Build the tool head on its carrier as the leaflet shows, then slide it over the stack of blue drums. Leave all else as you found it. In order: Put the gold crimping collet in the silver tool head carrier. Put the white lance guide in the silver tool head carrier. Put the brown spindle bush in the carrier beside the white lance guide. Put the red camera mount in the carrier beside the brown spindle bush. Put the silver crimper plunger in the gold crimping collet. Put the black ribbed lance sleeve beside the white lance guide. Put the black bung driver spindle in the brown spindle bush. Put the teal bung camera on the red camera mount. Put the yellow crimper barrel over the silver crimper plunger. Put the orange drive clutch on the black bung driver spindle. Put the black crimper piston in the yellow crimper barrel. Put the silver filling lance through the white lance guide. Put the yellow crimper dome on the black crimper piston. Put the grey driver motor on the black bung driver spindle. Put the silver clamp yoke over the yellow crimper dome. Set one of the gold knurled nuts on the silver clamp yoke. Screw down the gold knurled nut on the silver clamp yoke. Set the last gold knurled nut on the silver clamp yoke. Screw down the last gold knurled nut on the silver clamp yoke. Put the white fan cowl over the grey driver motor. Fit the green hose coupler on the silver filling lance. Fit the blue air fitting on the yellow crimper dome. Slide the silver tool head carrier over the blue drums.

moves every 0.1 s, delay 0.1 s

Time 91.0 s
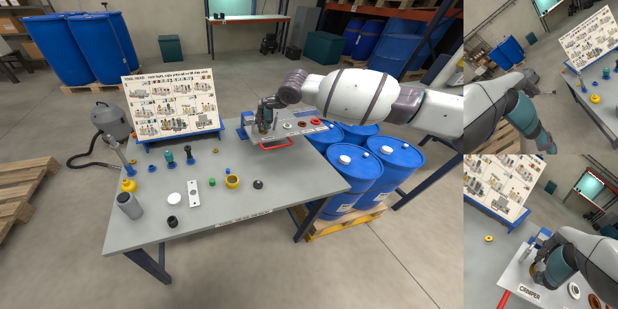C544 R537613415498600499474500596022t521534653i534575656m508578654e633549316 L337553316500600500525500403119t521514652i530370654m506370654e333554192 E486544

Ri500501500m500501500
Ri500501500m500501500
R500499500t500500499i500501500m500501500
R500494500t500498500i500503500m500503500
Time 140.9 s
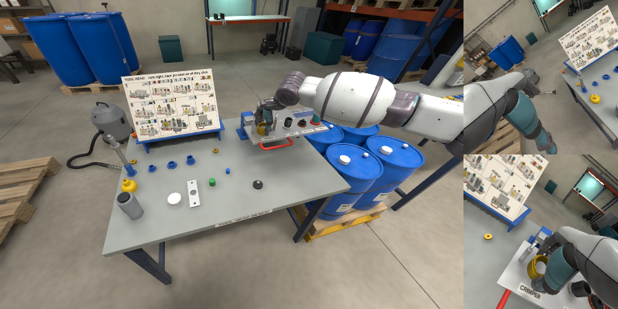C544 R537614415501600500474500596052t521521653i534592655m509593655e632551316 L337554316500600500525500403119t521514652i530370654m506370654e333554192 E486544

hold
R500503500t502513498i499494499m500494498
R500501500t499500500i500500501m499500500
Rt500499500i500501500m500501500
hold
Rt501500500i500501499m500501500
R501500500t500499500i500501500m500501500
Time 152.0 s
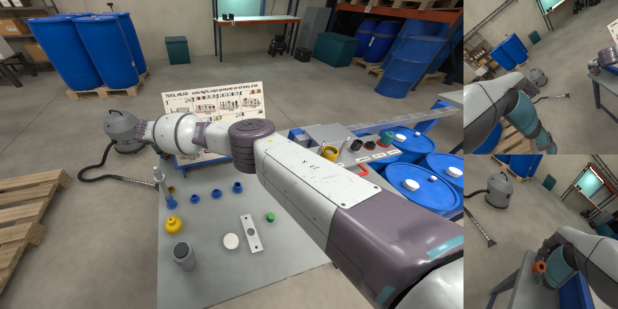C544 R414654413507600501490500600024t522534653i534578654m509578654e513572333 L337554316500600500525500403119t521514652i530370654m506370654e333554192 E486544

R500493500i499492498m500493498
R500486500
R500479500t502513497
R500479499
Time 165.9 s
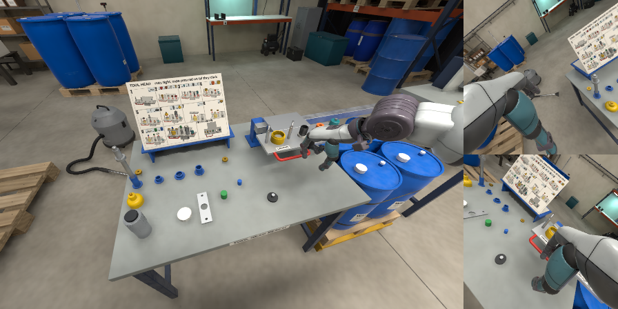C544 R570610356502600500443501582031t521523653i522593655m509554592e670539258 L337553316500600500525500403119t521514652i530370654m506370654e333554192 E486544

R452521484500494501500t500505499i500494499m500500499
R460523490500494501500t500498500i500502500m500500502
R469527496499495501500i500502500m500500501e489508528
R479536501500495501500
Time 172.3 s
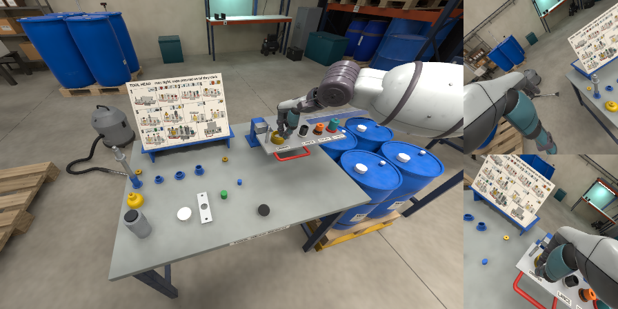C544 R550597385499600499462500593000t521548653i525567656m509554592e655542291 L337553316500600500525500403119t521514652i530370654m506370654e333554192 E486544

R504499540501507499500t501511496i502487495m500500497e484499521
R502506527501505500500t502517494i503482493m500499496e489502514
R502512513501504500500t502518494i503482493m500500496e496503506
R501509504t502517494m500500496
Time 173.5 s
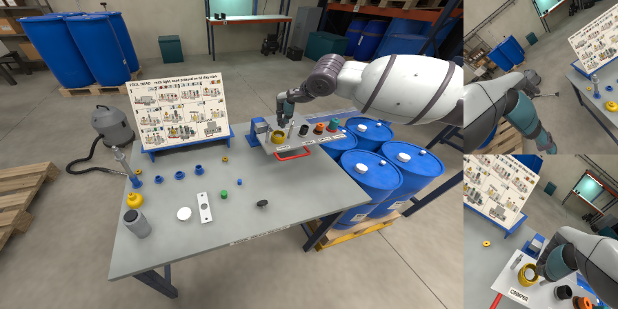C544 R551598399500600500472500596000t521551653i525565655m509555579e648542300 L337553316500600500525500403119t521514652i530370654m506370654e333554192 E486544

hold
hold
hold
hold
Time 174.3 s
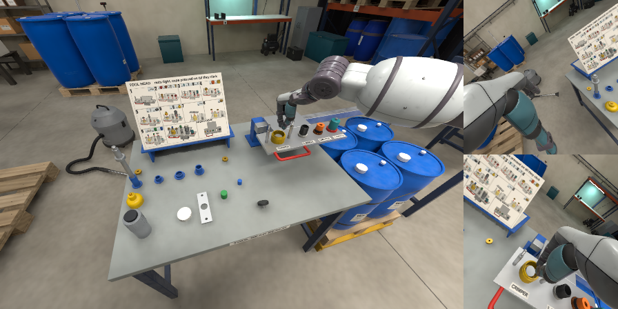C544 R552598395503600504465497594000t521547652i525568654m509555583e650542298 L337553316500600500524500403119t521514652i530370654m506370654e333554192 E486544

R505507467508484496500t500471500i498529499m500501505
R504509467508484496500i499513499m500500503
R500512468508484496500m500500504
R497514469508483495500
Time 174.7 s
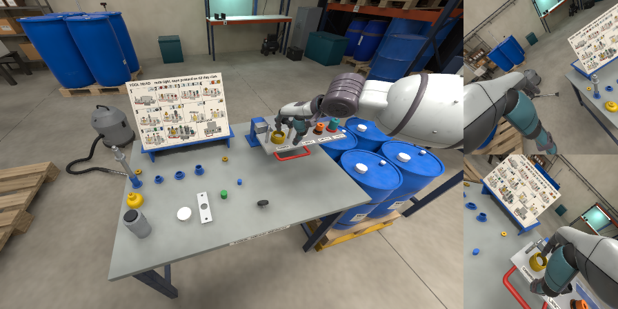C544 R554602381507598519441488580045t521513653i521603655m509554591e659543284 L337553316500600500524500403119t521514652i530370654m506370654e333554192 E486544

R494517471508483495500m500500502
R492519472508483496500
R490520473507483496500
R490521475507484495500
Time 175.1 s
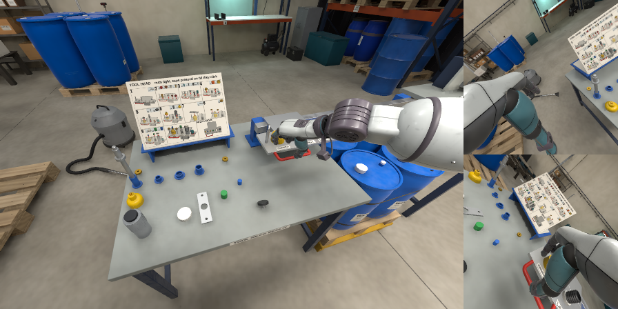C544 R550610369508594533422485561046t521512653i521603655m509554593e663543276 L337553316500600500524500403119t521514652i530370654m506370654e333554192 E486544

R488521476508484495500
R488522477508483496500
R487522477508483496500e501500497
R487522478508484496500
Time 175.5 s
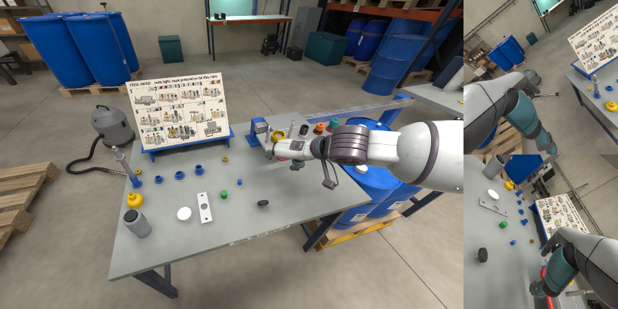C544 R546618361506589545410485541046t521512653i521603655m509554593e664545274 L337553316500600500524500403119t521514652i530370654m506370654e333554192 E486544

R486522479508484496500
R487524479508483495500
R487523480508483495500
R486523480508483495500
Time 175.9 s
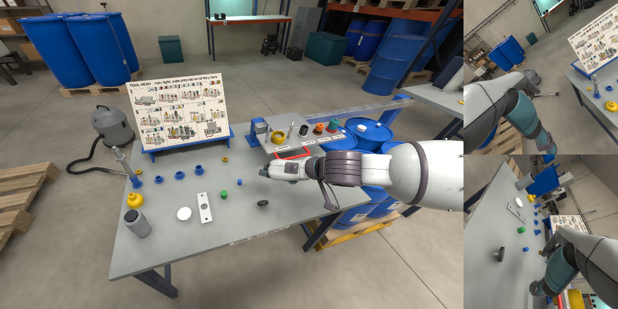C544 R539629351499582558401489513046t521512653i521603655m509554593e664547275 L337553316500600500525500403119t521514652i530370654m506370654e333554192 E486544

R486523480508484495500
R487524481508484496500
R489523483507485496500
R492521485506486496500
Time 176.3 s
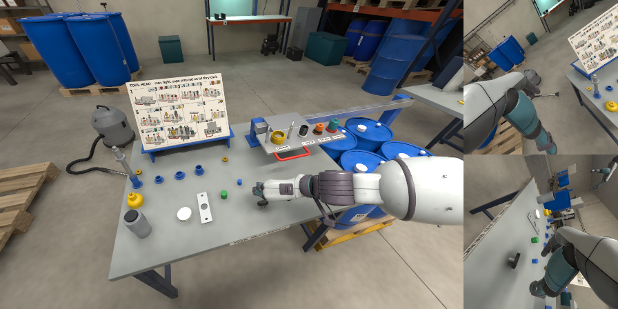C544 R533637344490575565401495491046t521512653i521603655m509554593e662550277 L337553316500600500525500403119t521514652i530370654m506370654e333554192 E486544

R494517490504490497500
R497512496502495499500
R499506499501498500500
hold
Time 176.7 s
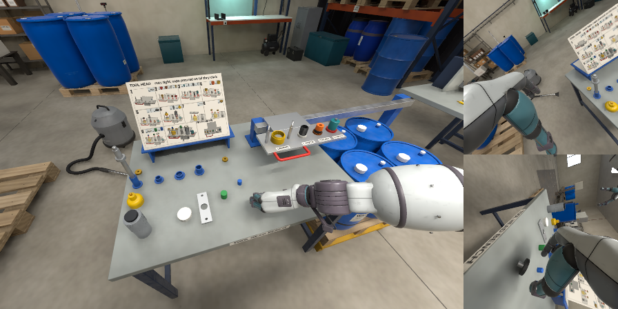C544 R531644341485572568402500478046t521512653i521603655m509554593e661553279 L337553316500600500525500403119t521514652i530370654m506370654e333554192 E486544

hold
hold
hold
R501508501500497500500
R502516501500495500500
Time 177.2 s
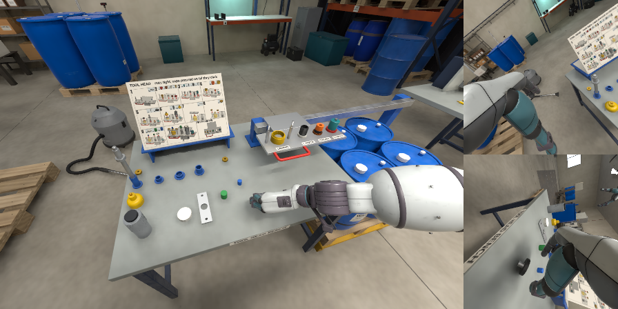C544 R531644341484572568403500478046t521512653i521603655m509554593e661553279 L337553316500600500525500403119t521514652i530370654m506370654e333554192 E486544

R501520501500496500500
R500519501
R500517500
R500513499
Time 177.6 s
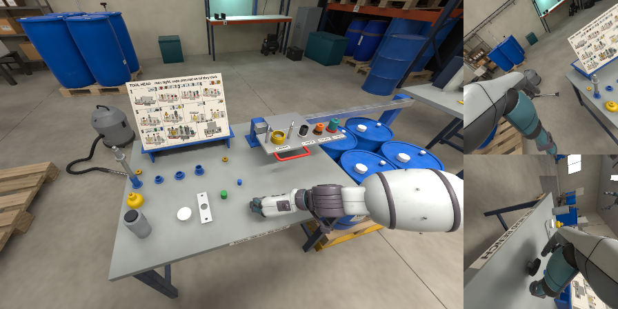C544 R531652341481572567404500473046t521512653i521603655m509554593e660555281 L337553316500600500525500403119t521514652i530370654m506370654e333554192 E486544

R500508499
hold
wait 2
Rt500505500i500497500
Rt500506500i500496500
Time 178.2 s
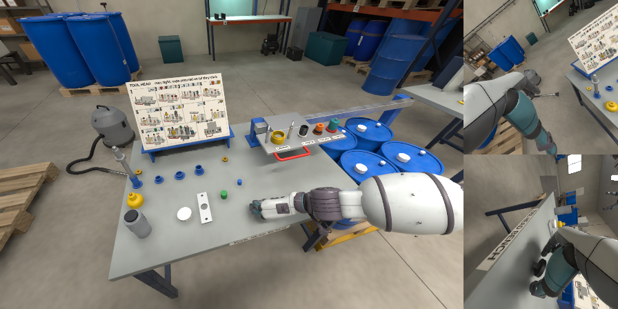C544 R531655341481572567404500473046t521512653i521603655m509554593e659558281 L337553316500600500525500403119t521514652i530370654m506370654e333554192 E486544

Ri500496500
Rt500504500i500495500
Rt500504500i500495500
Ri500495500
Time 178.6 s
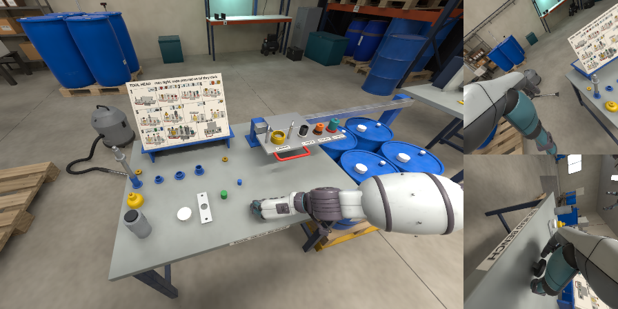C544 R531655341481572567404500473038t521518653i521598655m509554593e659558281 L337553316500600500525500403119t521514652i530370654m506370654e333554192 E486544

Rt500503500i501494500
Rt500503500i501494500
Rt500503500i501494500
Rt500504500i500494500
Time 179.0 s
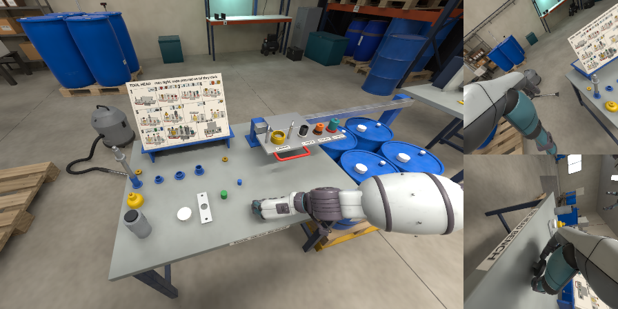C544 R531655341481572567404500473029t521523653i522590655m509554593e659558281 L337553316500600500525500403119t521514652i530370654m506370654e333554192 E486544

Rt500504500i500494500
Rt500499500i500498500
Rt500505499i501493498m500500499
Rt501512498i502487497m500499496
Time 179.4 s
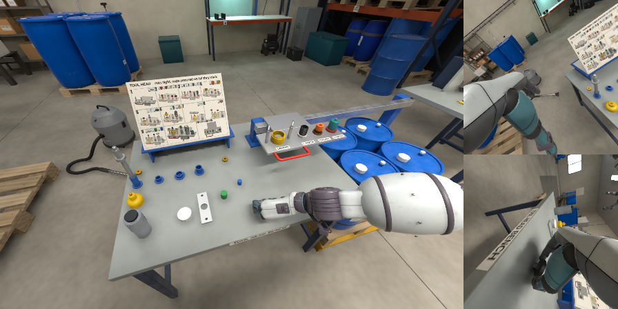C544 R531655341481572567404500473027t521523653i522586655m509554593e659558281 L337553316500600500525500403119t521514652i530370654m506370654e333554192 E486544

Rt501519497i502483496
Rm500500496
R500498500t501519497i502483496m500500496
R500494500m500500496
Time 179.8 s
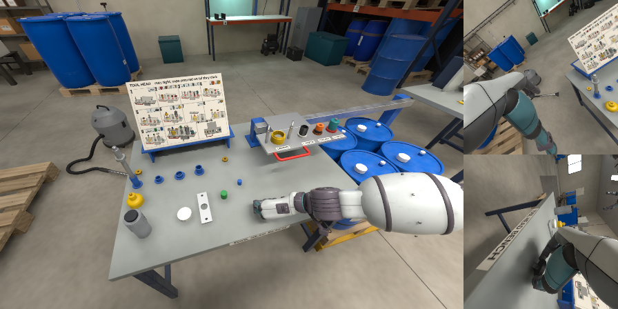C544 R531655341481572567404500473024t521525653i523585655m509554589e659558281 L337553316500600500525500403119t521514652i530370654m506370654e333554192 E486544

R500492501498500499500m500500496
R500493501495500498500
R499494501493499498500m500500496
R499496501492500498500
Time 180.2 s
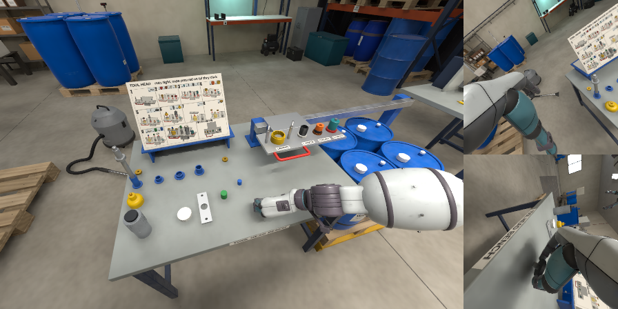C544 R531652341482574565404500473023t521526653i522585655m509554584e659555283 L337553316500600500525500403119t521514652i530370654m506370654e333554192 E486544

R499497502491500498500m500500497
R500497502491500497500t502518497m500501498
R500497502491500497500
R499498501490500497500m500502498
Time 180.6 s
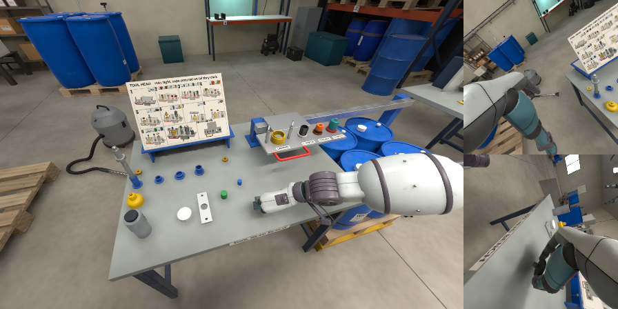C544 R531651341485583554404500473024t521526653i522585655m509555580e655545290 L337553316500600500525500403119t521514652i530370654m506370654e333554192 E486544

R499498502491500497500e490484516
R499498502491500497500
R500498502491500497500e492489512
R500497502491500497500
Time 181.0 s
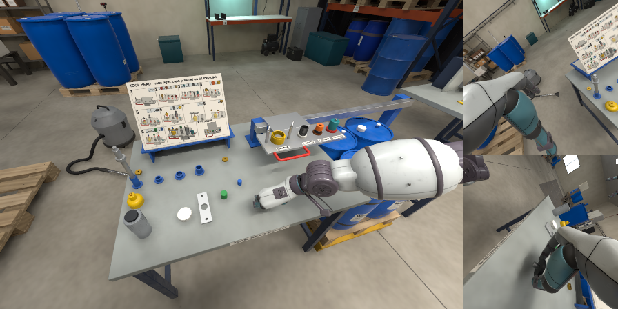C544 R531651341488589544404500473025t521526653i522585655m509556578e652541295 L337554316500600500525500403119t521514652i530370654m506370654e333554192 E486544

R500498501490500497500
R499498502490500497500e494500508
R499499502491500497500
R500499502491501497500
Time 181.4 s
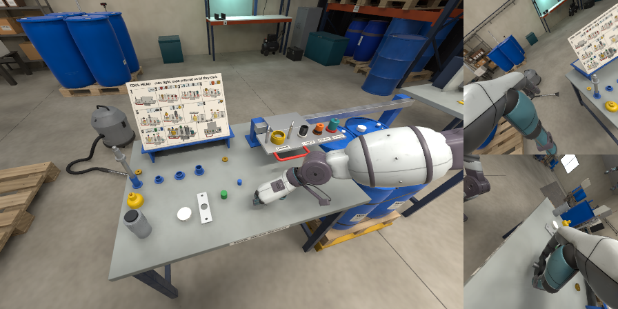C544 R531650342491595531404500472025t521526653i522585655m509556578e649538299 L337553316500600500525500403119t521514652i530370654m506370654e333554192 E486544

R499497502491500498500e495504506
R499498501491500498500
R499499501491500497500e495507506
R499498502491500497500
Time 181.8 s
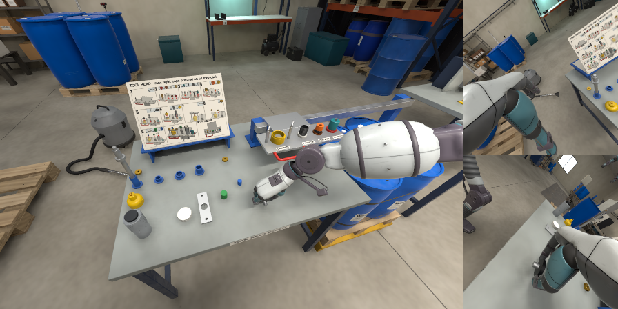C544 R531649341495598518404500473025t521526653i522585655m509556578e647539302 L337553316500600500525500403119t521514652i530370654m506370654e333554192 E486544

R500499502491500498500
R500499502492500498500
R499499501494500498500
R499499501496500498500
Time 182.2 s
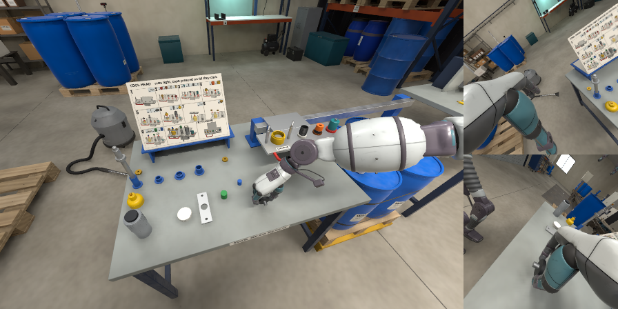C544 R531649342498600505404500473025t521526653i522585655m509556578e644542305 L337554316500600500525500403119t521514652i530370654m506370654e333554192 E486544

R500499501497500499500
hold
R500500500499500500500
hold
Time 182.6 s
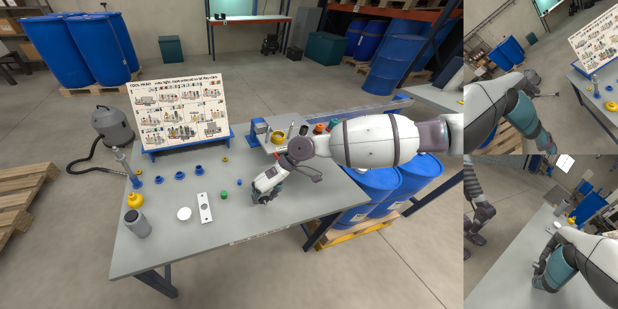C544 R531649342500600501404500473025t521526653i522585655m509556578e643542307 L337554316500600500525500403119t521514652i530370654m506370654e333554192 E486544

R500500500
hold
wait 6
R499498501497504500500
R498496501494507501500
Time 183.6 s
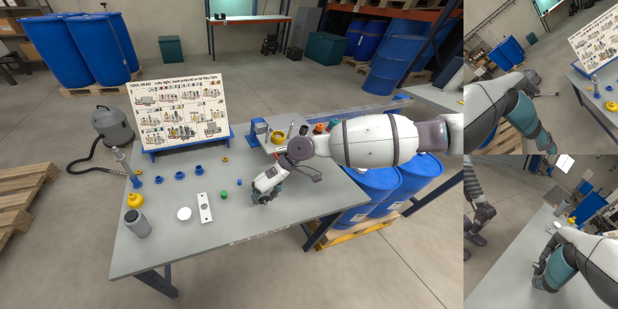C544 R531649342500600500404500473025t521526653i522585655m509556578e643542307 L337554316500600500525500403119t521514652i530370654m506370654e333554192 E486544

R495495502492511502500
R492495502490514502500
R490496502489515503500
R490497503489515503500
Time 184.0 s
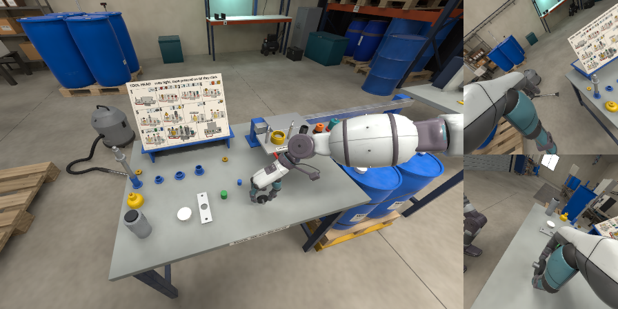C544 R528647342496599487401495491025t521526653i522585655m509556578e643543307 L337554316500600500525500403119t521514652i530370654m506370654e333554192 E486544

R491498503489516503500
R490499502489516503500e499502501
R490499501489516503500e499501501
R490500502489516503500e499502501
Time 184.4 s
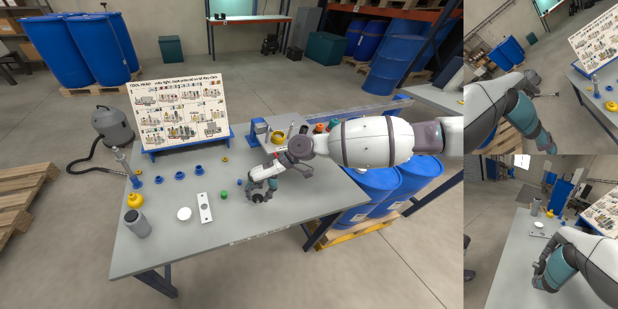C544 R523645342487595472402491516025t521526653i522585655m509556578e642544307 L337553316500600500525500403119t521514652i530370654m506370654e333554192 E486544

R490501502489516503500
R490502502489516503500
R491502502490516503500
R491503502490516503500
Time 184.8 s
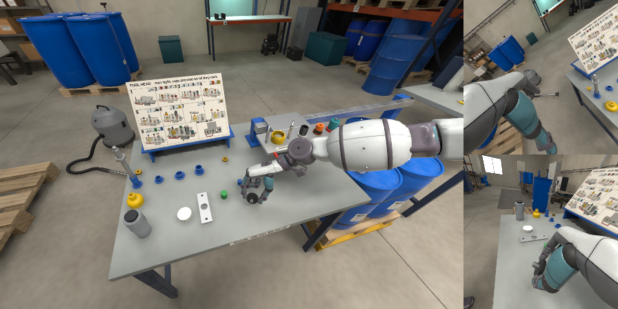C544 R519645343477590462407492537025t521526653i522585655m509556578e642545307 L337553316500600500525500403119t521514652i530370654m506370654e333554192 E486544

R491504501489516503500e501508498
R491505501489515503500e502510497
R493506501490515502500e501508498
R495507501491513502500e500506499
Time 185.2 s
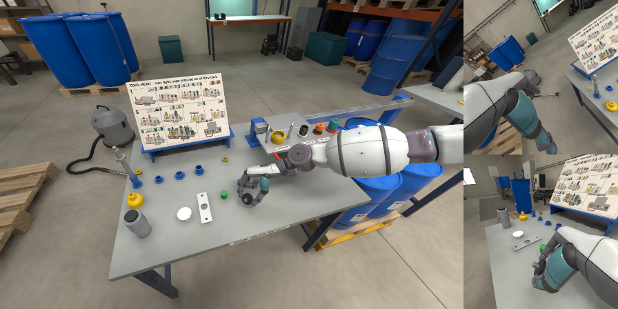C544 R515647343464582455419496558025t521526653i522585655m509556578e642548307 L337553316500600500525500403119t521514652i530370654m506370654e333554192 E486544

R496506500494509502500
R498505500497506501500
hold
hold
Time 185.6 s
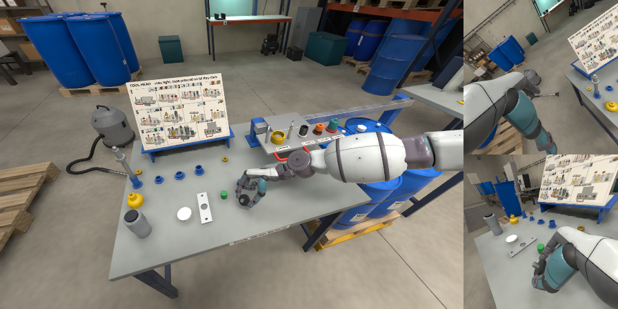C544 R513649343456576453428501570025t521526653i522585655m509556578e642550307 L337554316500600500525500403119t521514652i530370654m506370654e333554192 E486544

R500500500500500500500
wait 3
Rt503518496i503483496
hold
hold
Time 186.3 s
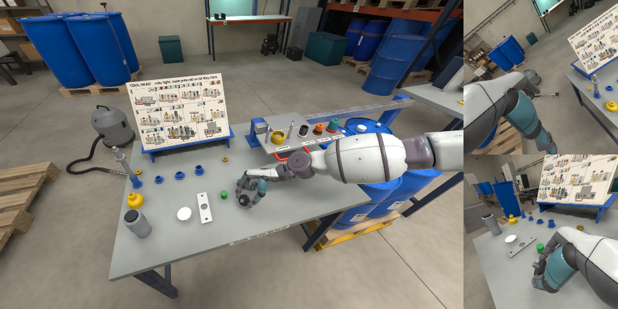C544 R513650343455576453429501570025t521526653i523585655m509556578e642550307 L337554316500600500525500403119t521514652i530370654m506370654e333554192 E486544

R500505500
R500509499
R500510499
R500508500
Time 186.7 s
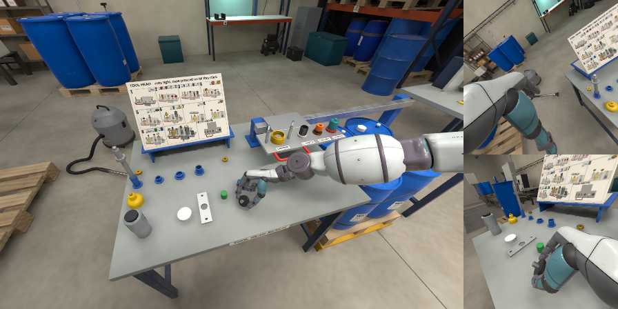C544 R512651343455576453429501570024t522526653i523585655m509556578e642551307 L337554316500600500525500403119t521514652i530370654m506370654e333554192 E486544

hold
R500501500
hold
hold
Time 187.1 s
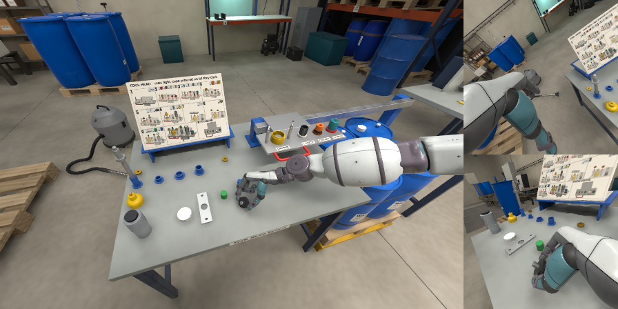C544 R512653343455576453429501570024t522526653i523585655m509556578e642553307 L337554316500600500525500403119t521514652i530370654m506370654e333554192 E486544

hold
Re502508496
hold
Re505512492
R499499500500500501500e505514491
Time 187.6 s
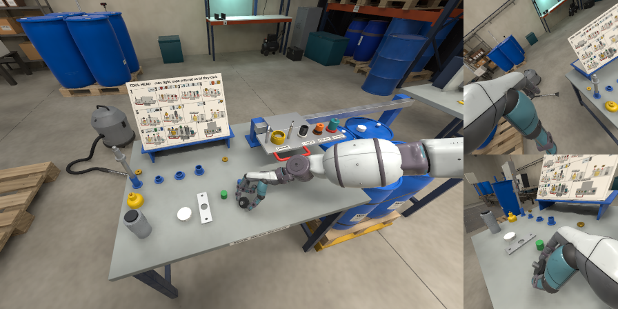C544 R512653343455576453429501570024t522526653i523585655m509556578e643556305 L337554316500600500524500403119t521514652i530370654m506370654e333554192 E486544

Re504514492
Re504513492
Re504513492
Re504512492
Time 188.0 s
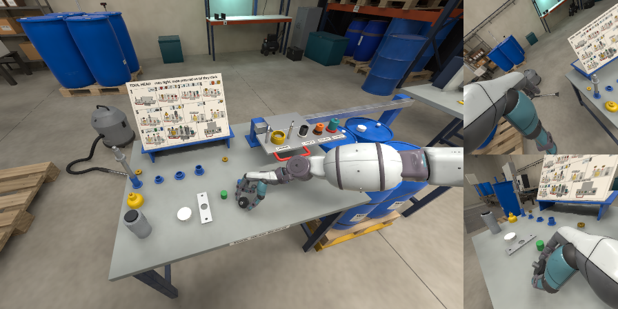C544 R512653343455576453429501570024t522526653i523585655m509556578e644561303 L337554316500600500524500403119t521514652i530370654m506370654e333554192 E486544

Re503513492
Re503514491
Re502513492
R500500500e502513492
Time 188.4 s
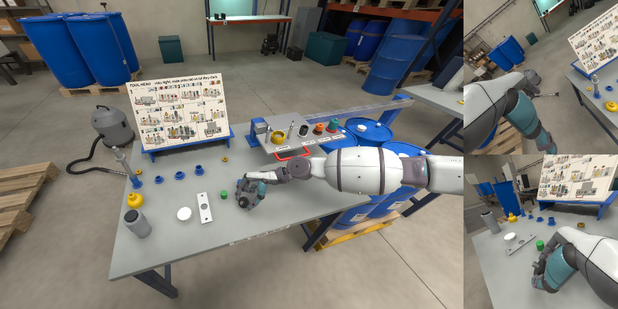C544 R512654343455576453429501570024t522526653i523585655m509556578e646567298 L337554316500600500524500403119t521514652i530370654m506370654e333554192 E486544

Re502513492
Re502513492
Re502514491
Re501515491
